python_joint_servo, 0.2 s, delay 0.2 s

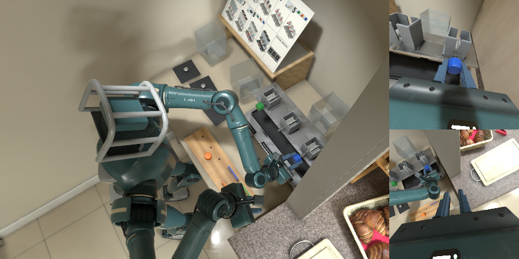R joints 152 57 -111 115 -70 81 42, 420 -215 443, 56 14 -82, 25 -97 1, 20. L joints 100 -9 -124 73 -134 90 123, 615 13 179, 82 46 -35, 49 -87 0, 30. Torso joints 360. Base. Camera 342 -406 1392, -9 42 -90, 99 -1 -11
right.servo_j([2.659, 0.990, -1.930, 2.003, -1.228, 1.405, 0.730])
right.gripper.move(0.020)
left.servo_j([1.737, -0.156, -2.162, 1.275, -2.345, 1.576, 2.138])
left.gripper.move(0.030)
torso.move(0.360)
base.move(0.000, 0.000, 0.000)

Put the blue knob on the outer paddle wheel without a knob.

left.servo_j([1.733, -0.149, -2.166, 1.253, -2.351, 1.554, 2.123])
left.gripper.move(0.000)
